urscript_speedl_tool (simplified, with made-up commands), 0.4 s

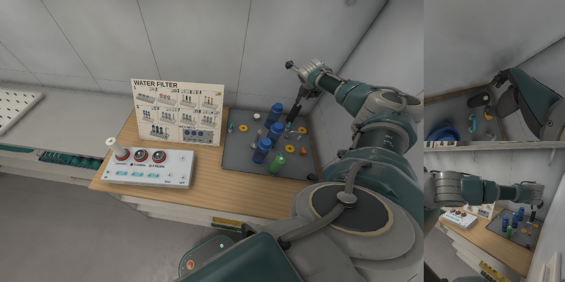R 439 560 627, 1 100 0, 80 -1 59, 54, tips 15 12 124, 24 81 125, 6 81 125, -10 40 66, -22 39 59. Base. Head -27 56. Camera 725, 0 83 56, 100 0 0

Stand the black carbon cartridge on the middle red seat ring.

speedl(in_tool([0.000, -0.001, 0.001, 0.00, 0.00, 0.00]), a=5)
rq_move(111)
set_thumb([0.000, 0.000, 0.000])
set_index([0.000, 0.000, 0.000])
set_middle([0.000, 0.000, 0.000])
set_ring([0.000, 0.000, 0.000])
set_little([0.000, 0.000, 0.000])
set_base([0.000, 0.000, 0.000])
set_head([0.00, 0.00])
